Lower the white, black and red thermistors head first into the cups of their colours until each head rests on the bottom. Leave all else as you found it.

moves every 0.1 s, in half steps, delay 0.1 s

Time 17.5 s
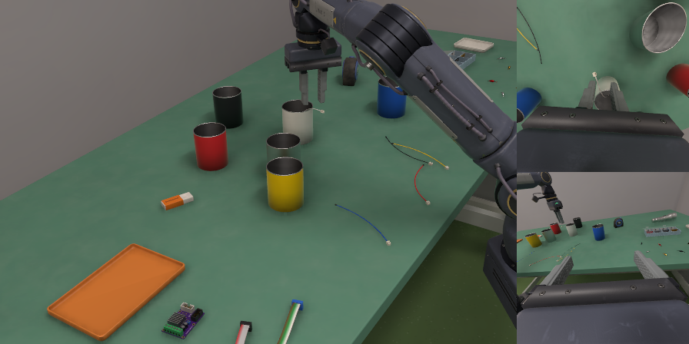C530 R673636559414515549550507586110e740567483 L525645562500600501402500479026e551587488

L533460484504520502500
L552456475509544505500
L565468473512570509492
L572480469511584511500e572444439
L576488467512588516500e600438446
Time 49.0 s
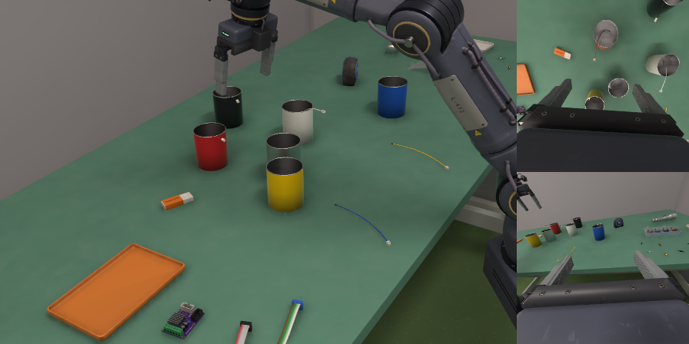C530 R673636559414515549550507586110e739567483 L489619531486598513569500572110e561577481

hold
hold
hold
hold
hold
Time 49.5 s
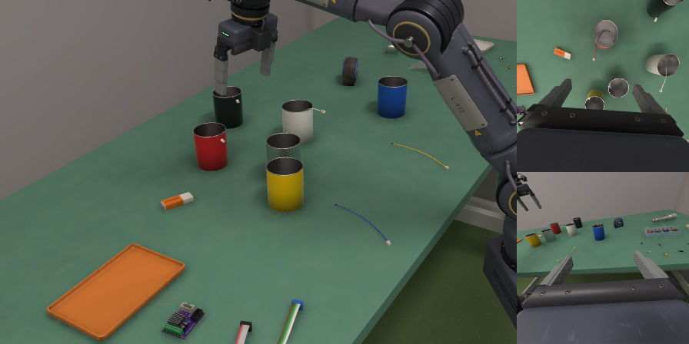C530 R673636559414515549550507586110e739567483 L489619531486598513569500572110e561577481

hold
hold
hold
hold
hold
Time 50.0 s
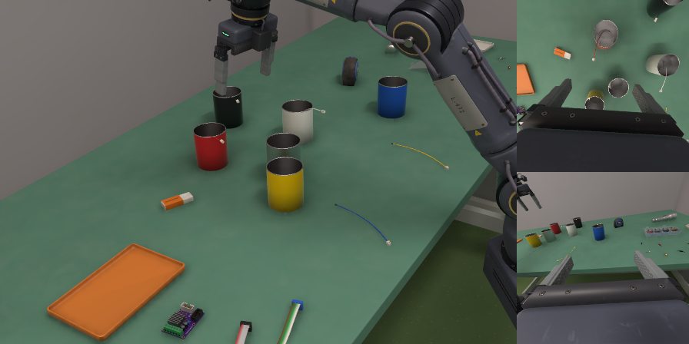C530 R673636559414515549550507586110e739567483 L489619531486598513569500572110e561577481

hold
hold
hold
hold
hold
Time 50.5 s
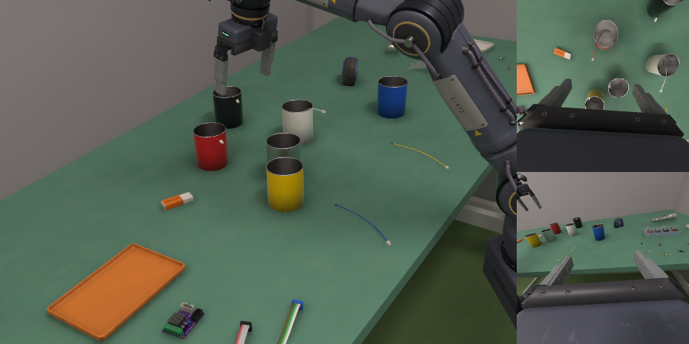C530 R673636559414515549550507586110e739567483 L489619531486598513569500572110e561577481

hold
hold
hold
hold
hold
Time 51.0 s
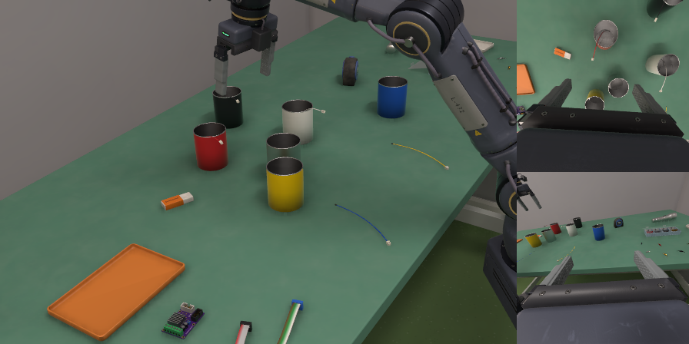C530 R673636559414515549550507586110e739567483 L489619531486598513569500572110e561577481

hold
hold
hold
hold
hold
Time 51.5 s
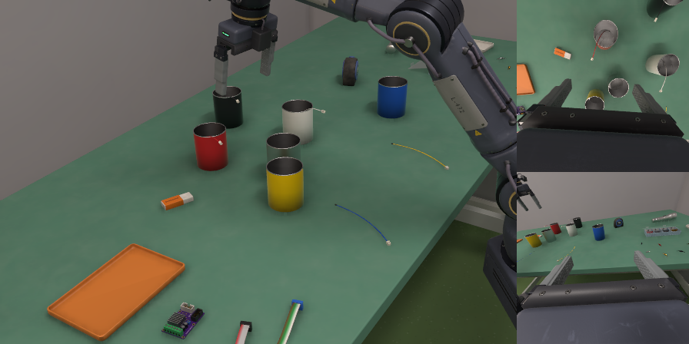C530 R673636559414515549550507586110e739567483 L489619531486598513569500572110e561577481

hold
hold
hold
hold
hold
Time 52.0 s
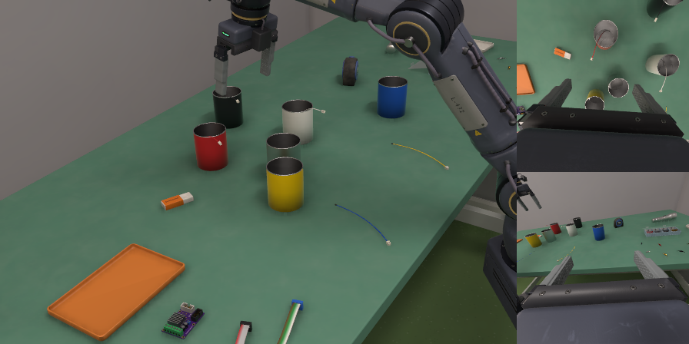C530 R673636559414515549550507586110e740567483 L489619531486598513569500572110e561577481

hold
hold
hold
hold
hold
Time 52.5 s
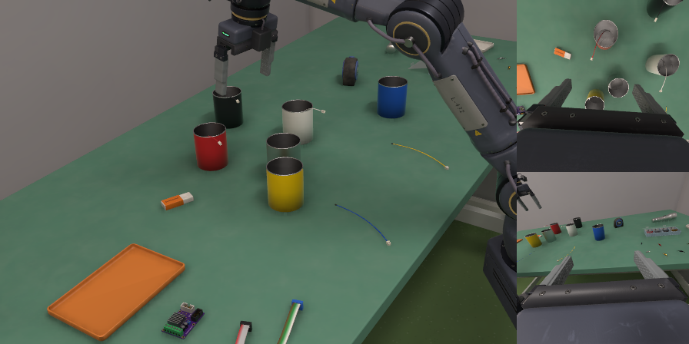C530 R673636559414515549550507586110e739567483 L489619531486598513569500572110e561577481

done
